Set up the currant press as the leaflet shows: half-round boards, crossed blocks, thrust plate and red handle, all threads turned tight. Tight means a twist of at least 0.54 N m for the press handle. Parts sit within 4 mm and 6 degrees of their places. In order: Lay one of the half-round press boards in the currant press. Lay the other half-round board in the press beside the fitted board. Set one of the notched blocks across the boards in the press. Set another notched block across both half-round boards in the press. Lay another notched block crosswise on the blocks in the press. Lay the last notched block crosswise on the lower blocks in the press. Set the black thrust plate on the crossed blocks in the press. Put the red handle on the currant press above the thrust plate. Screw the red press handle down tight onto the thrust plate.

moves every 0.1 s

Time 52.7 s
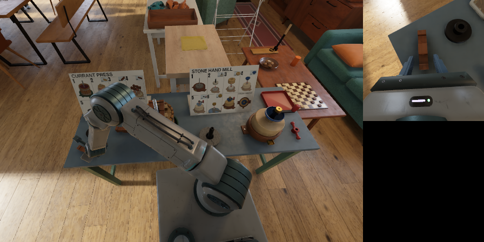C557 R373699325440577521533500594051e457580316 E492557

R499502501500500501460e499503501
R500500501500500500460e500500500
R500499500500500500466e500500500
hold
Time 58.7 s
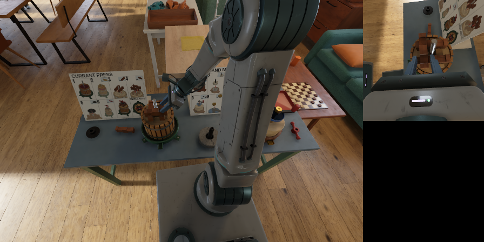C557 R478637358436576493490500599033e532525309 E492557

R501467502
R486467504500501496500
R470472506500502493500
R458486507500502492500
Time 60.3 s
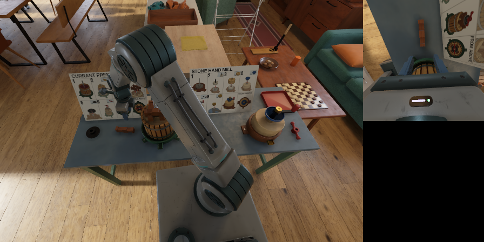C557 R429664364488599499502501600052e483547318 E492557

R485548497500501492500
R488545498501501493500
R491542498501501495500
R495533498500501497500
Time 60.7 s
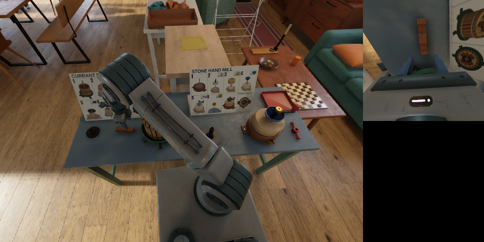C557 R424684362499600500503500600052e469563320 E492557

R498523500
R499511500
R500503499
hold
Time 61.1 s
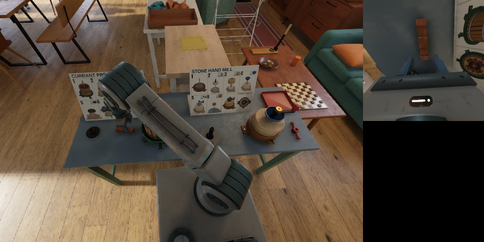C557 R423690362500600500504500600052e466568321 E492557

hold
R501507501
R502515502500499500500
R502520502
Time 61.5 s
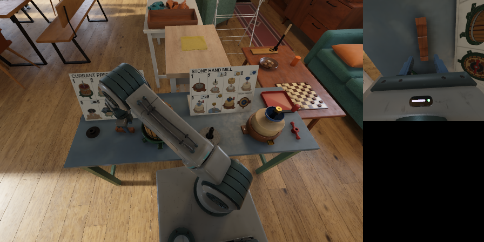C557 R423694363500600500503500600052e466570322 E492557

R501519501
R501515500
R500511500
R500507500
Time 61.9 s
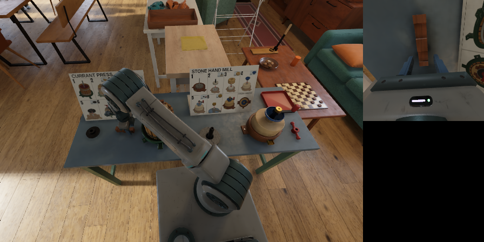C557 R424700363500600500503500600052e464575323 E492557

R500503500500500500460
R500500500500500500460
R500499499500500500460
R500498500500500500490
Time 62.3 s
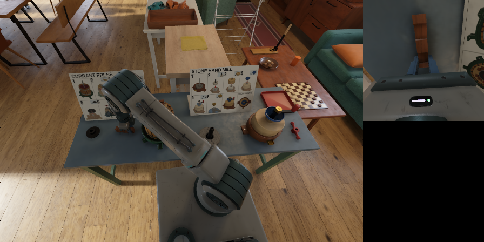C557 R423701363500600500503500600023e464575323 E492557

R501496500500500500490
R501488501500500500490
R502478501
R505464503500499500500
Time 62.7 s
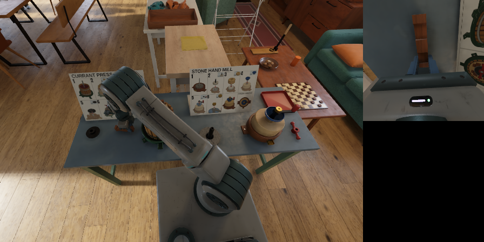C557 R424696363500600500503500600023e465572322 E492557

R508455506e518469496
R511451508500499500500
R512452509500498499500
R512453510
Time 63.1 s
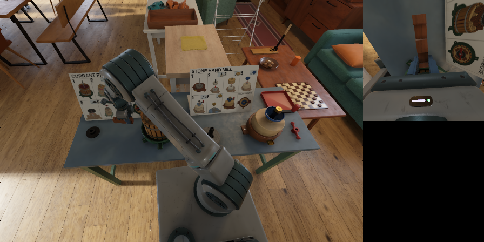C557 R428676366500600500501500600023e473558320 E492557

R514453512500498500500
R516454514499498500500
R518456516499498500500
R519459519500498500500
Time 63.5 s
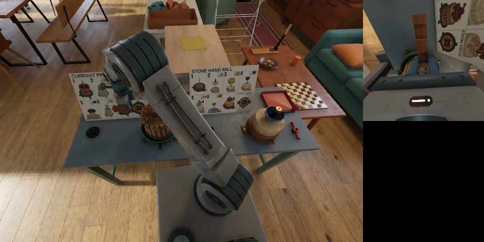C557 R435656372500600500497500600023e482548318 E492557

R522461521500497499500
R527464521500497499500
R532468520500497500500
R539474515500497500500
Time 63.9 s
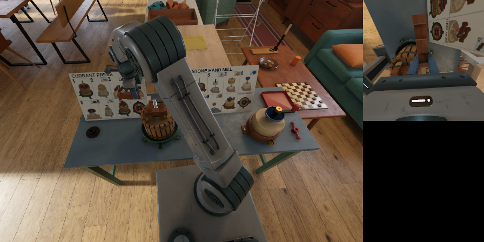C557 R446640381501600500493500600023e492541318 E492557

R544481508500497500500
R546488498
R547494490
R544501485
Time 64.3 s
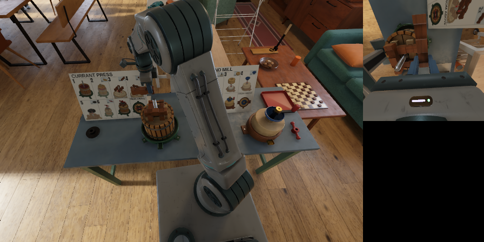C557 R465634382500600500490500600023e503534314 E492557

R538506483
R526510485
R515511489499499500500
R506508495
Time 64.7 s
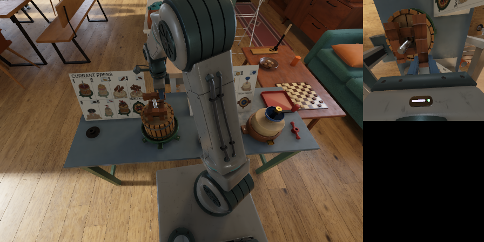C557 R478638376500600500490500599023e508530311 E492557

hold
hold
hold
R500503495
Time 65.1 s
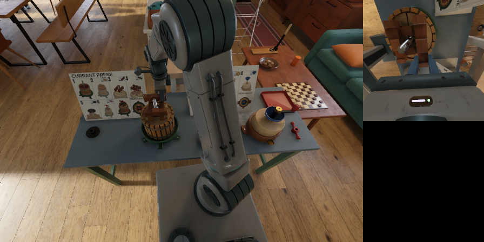C557 R478639375500600500489501599023e508530311 E492557

R501506490
R501506491
R500506495
R500507498
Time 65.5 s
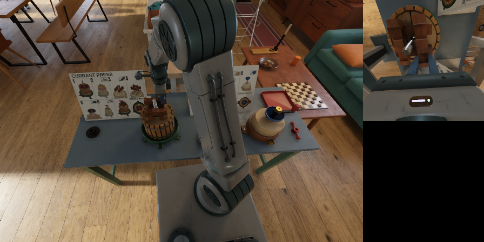C557 R478642372500600499489501599023e508529310 E492557

R500507499
R500507500
R500508500
R500507500
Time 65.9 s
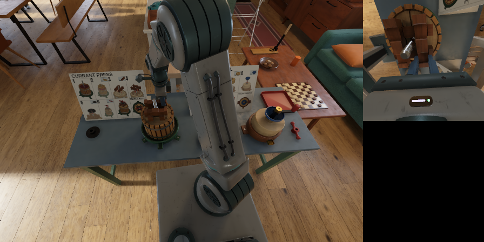C557 R478646372500600499489501599023e507530312 E492557

R500506500
hold
hold
R500501500500500500510
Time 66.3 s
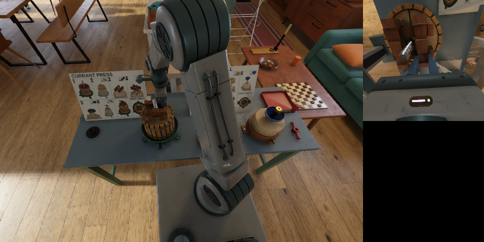C557 R478646372500600500489500599023e507531312 E492557

R500500500
hold
R501498500
R501494500
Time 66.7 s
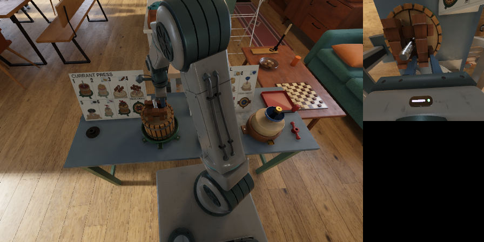C557 R479646372500600500489501599033e507531312 E492557

R500489500
R500481500
R499476502
R496478513500501503500
